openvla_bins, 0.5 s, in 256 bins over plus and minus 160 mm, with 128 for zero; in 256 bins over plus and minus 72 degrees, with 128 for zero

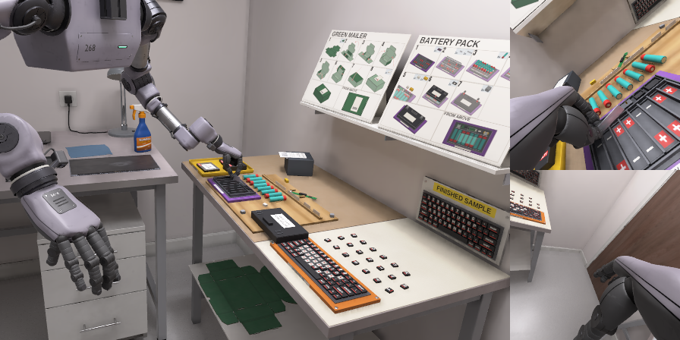R -275 155 677, -6 95 32, 92 17 -35, 96, tips 15 -12 123, 26 105 124, 5 106 125, -16 106 122, -40 102 103. L -83 19 1659, 4 93 37, -93 16 -32, 0, tips 15 -43 124, 21 -54 125, 5 -53 125, -12 -43 56, -28 -40 51. Base. Camera 593, 6 -95 -32

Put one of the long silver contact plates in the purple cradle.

128 128 128 128 128 128 255 128 128 128 128 128 128 128 128 128 128 128 128 128 128 128 129 124 126 128 128 128 0 128 128 128 128 128 128 128 128 128 128 128 128 128 128 128 128 128 128
